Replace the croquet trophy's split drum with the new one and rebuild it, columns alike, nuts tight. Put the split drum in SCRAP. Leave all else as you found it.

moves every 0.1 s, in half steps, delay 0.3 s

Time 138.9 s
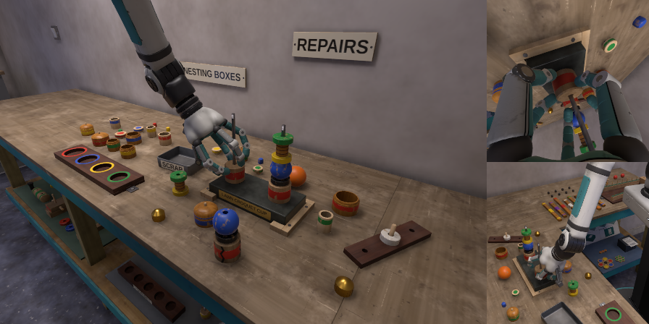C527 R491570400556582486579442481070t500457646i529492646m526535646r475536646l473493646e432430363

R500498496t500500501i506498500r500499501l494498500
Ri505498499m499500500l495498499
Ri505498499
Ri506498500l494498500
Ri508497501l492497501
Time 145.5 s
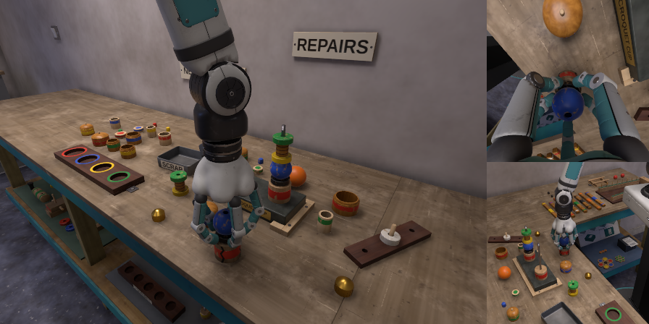C527 R490576347500600500586500450039t500474647i525491647m517524646r484523647l474492647e453420328

R499466502
R499438513500496500500i489504495m494491496
R499416528500492500500r508490495l510503496
R501408553500490500500t500508497
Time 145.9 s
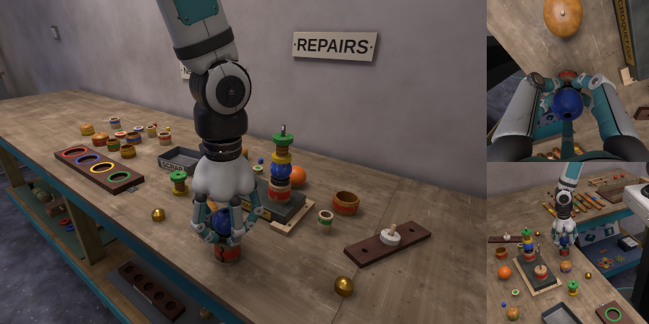C527 R490575347500600500587500450037t500475646i524492647m516522646r483522647l474492646e452420328

R503412573499488502500t500509496i487505493m493490495r509489494l511503495
R504418587499484502500i485505492m492488494r510488493l513504494
R504424591502482501500i486505493
R505430596502482501500t500509496
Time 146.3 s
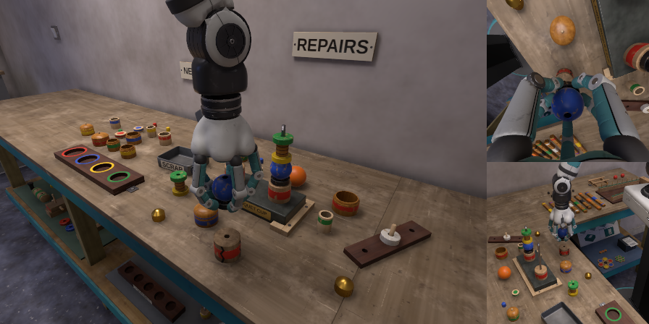C527 R491559354501600500589500455037t500475646i524492647m516522646r484521647l475492646e441412325

R504434597500484500500m492489494l513503494
R504440597500486500500
R504448593502488501500
R504462578502492501500
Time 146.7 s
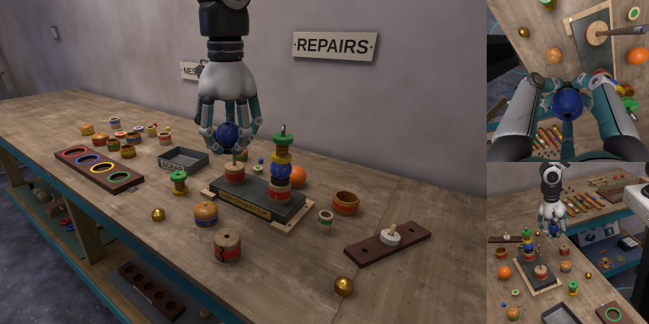C527 R492542374500600500594500466036t500475646i523492647m515522646r484521647l475492646e434409328

R503478558502494501500
R502494536
R501506518
R500508504
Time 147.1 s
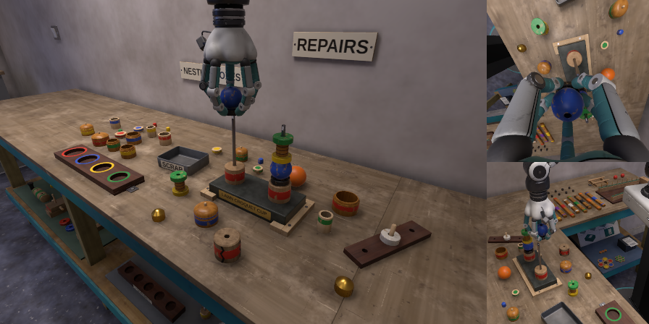C527 R492531394500600500597500475036t500475646i523492647m515522646r484521647l475492646e433411334

hold
hold
R499498497
R499498497500498500500
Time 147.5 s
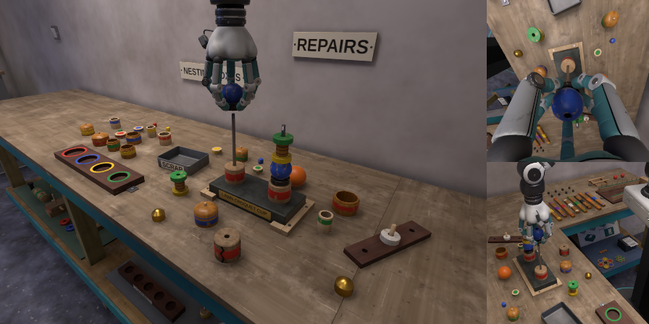C527 R493532400500600500597500476036t500475646i523492647m515522646r484521647l475492646e435413338

hold
hold
hold
Ri486504493r510489494
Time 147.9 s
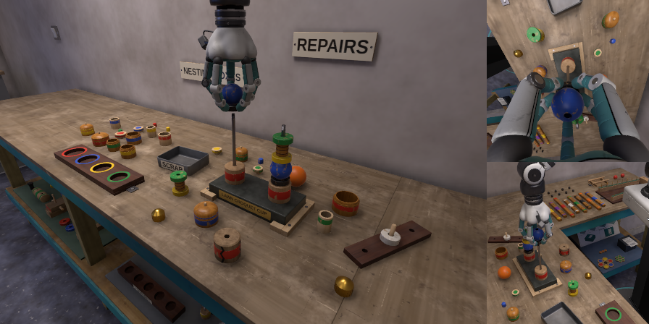C527 R493532400500600500597500477036t500475646i523492647m515522646r484521647l475492646e435413338

R500498496
hold
R502498496
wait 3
R499504497
R499512497
R499520497
R499522497
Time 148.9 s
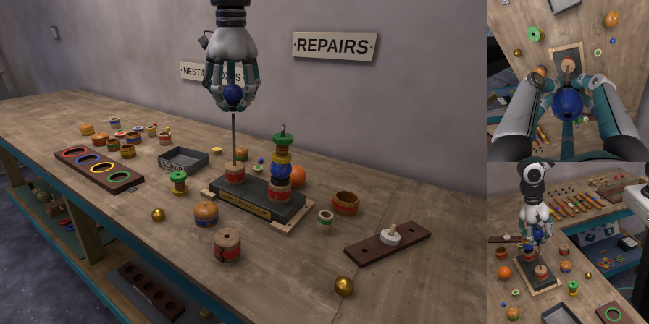C527 R493532400500600500597500477036t500475646i523492647m515522646r484521647l475492646e435413338

R499522497
R500526496
R500538496
R499550497
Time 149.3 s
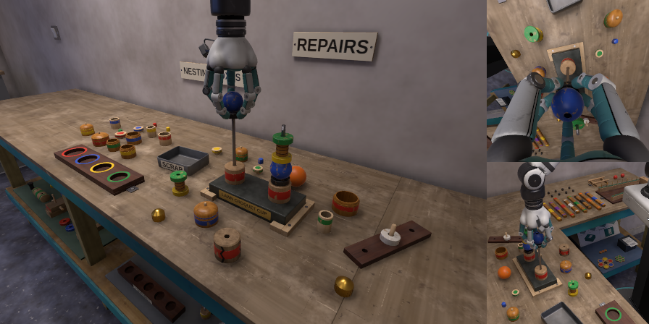C527 R493537400500600500597500477036t500475646i523492647m515522646r484521647l475492646e436415339

R499556497
R501556498
R500542496
R500526496
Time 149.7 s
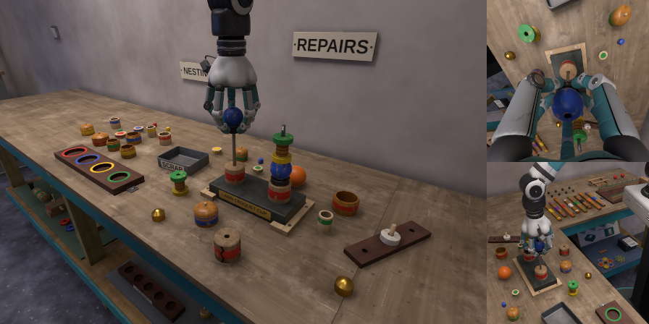C527 R493546400500600500597500477036t500475646i523492647m515522646r484521647l475492646e439418342

R499510497
R499502497
hold
hold
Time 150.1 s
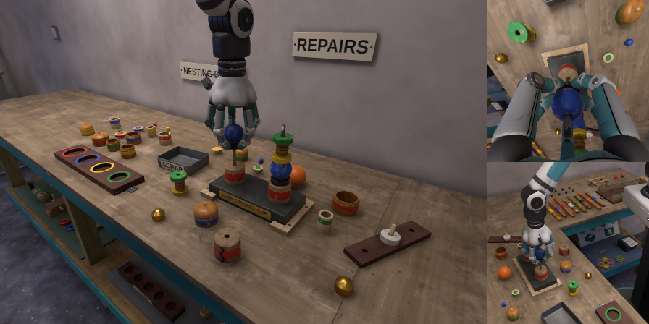C527 R493555400500600500597500477036t500475646i523492647m515522646r484521647l475492646e442422346

Rt500497499i491502497m502502500r498502500l508501497
hold
Rt500496499i491502496
Rt500496499m502502500r499502500
Rt500495500r499502500
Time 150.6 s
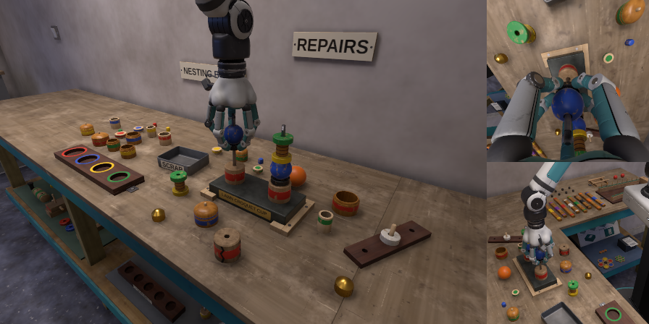C527 R493555400500600500597500477039t500473646i524492647m516523646r483522647l475491646e443422346

Rt500493501i494500498m501502500l506501498
hold
hold
hold
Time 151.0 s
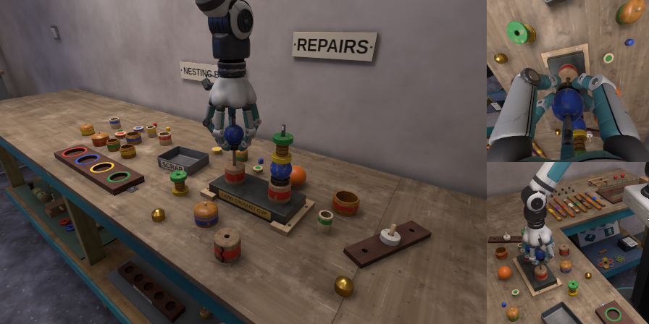C527 R493555400500600500597500477046t500468645i523493647m518525646r481525647l474492646e442422346

R497498497497500486500t500494501m504505500r496506500
R494500498492500473500
R492500499491500466500m504505500r496506500
R494502499491500461500m504506500r496506500
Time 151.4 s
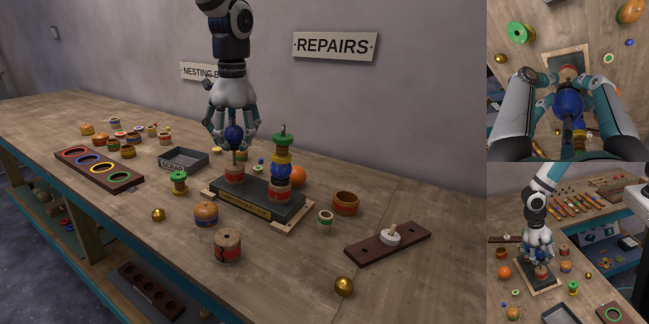C527 R493555400501600500597499477051t500464646i524492647m519526646r481525647l474491646e442422346

R492502499491500459500m504506500
R492502499491500459500
R494504499491500459500
R494506499492500462500
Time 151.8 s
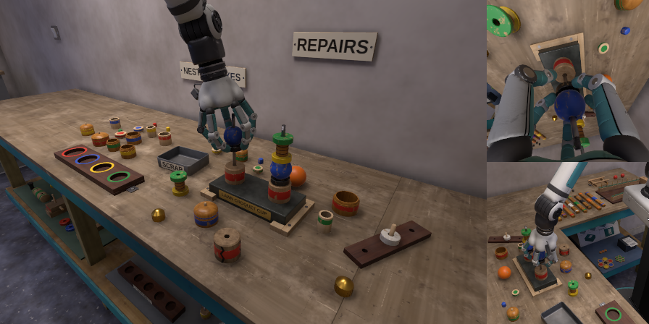C527 R492556400527596493593472478066t500458647i524492647m523532646r476533647l475492646e436420348

R496514500494500473500
R499526497497502486500
R502538496
R502544496
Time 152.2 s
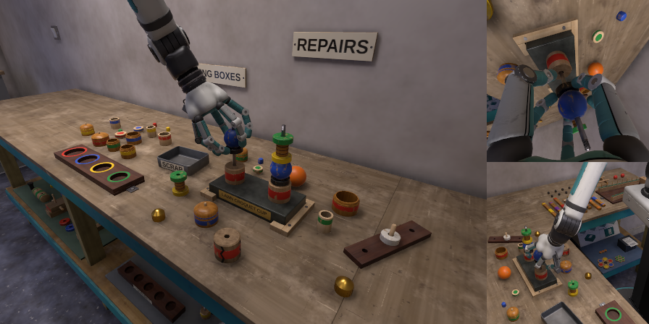C527 R491557401553584488582446481070t500458647i523491647m526536646r474535647l475492646e430421354

R502536496
R502522496
hold
R502504496i496499499
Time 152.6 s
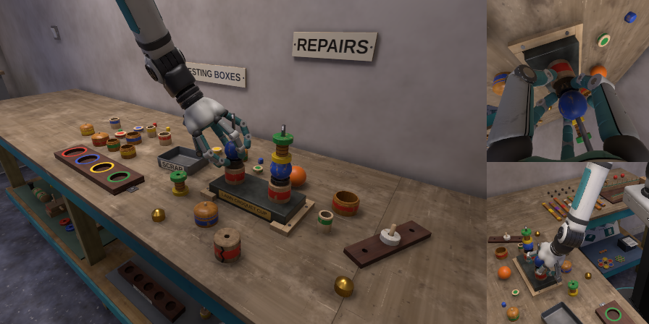C527 R491565400556582486580443481070t500458647i522491647m526536646r474535647l476491646e431427360

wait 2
Rt500499499i505498499m499499500l495498499
hold
Rt500499500
Ri505498499l494498499
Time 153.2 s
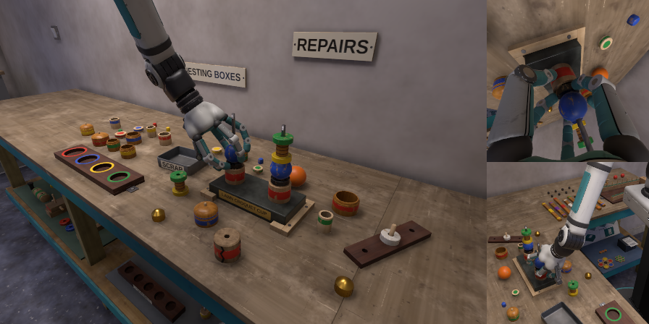C527 R491567401556582487580443480070t500458647i522493646m526536646r474535647l475493646e432429361

Ri506498499l492498500
Ri508497501l491497501
Ri510497503l491497502
Ri511496503
